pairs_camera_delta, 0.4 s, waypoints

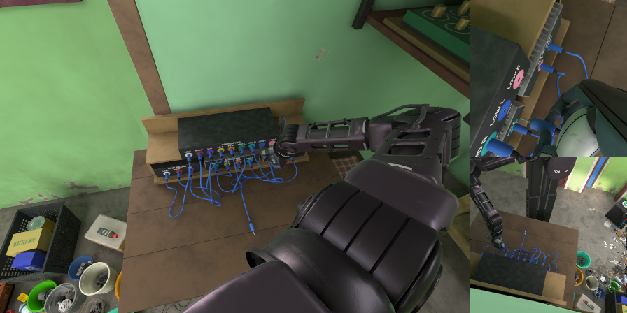R 105 1 755, -69 16 70, 71 34 62, 2, tips 15 28 90, 16 48 91, 6 37 53, -9 36 47, -18 35 42. Base. Head -41 54. Camera 744, 0 -59 -81

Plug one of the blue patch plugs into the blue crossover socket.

position x=-3 y=-7 z=+5 rotation rx=+0.0 ry=+0.4 rz=+1.1 grip=-2 thumb thumb_x=+1 thumb_y=+6 thumb_z=-3 index index_x=+1 index_y=-6 index_z=-3 middle middle_x=+0 middle_y=+0 middle_z=+0 ring ring_x=+0 ring_y=+0 ring_z=+0 little little_x=+0 little_y=+0 little_z=+0 | base forward=+0 left=+0 turn_left=+0.0 | head pan=+0.1 tilt=+0.0
